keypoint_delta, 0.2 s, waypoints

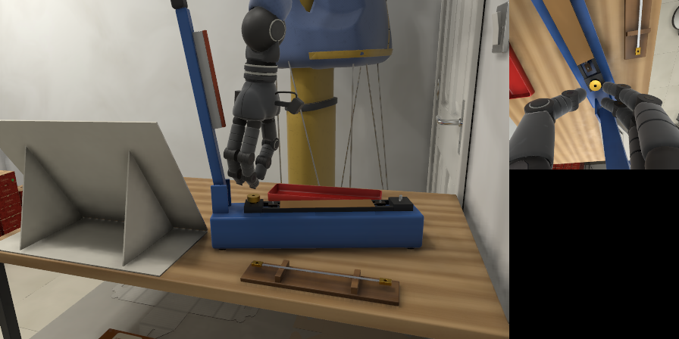R -10 211 737, -11 99 6, -52 0 -85, 26, tips 0 -25 177, 15 24 178, -15 24 179. Base. Camera 356, -1 27 96, 100 4 0

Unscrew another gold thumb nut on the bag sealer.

R499520499505499505499500498t500499500i500501499m500500499 B500500500
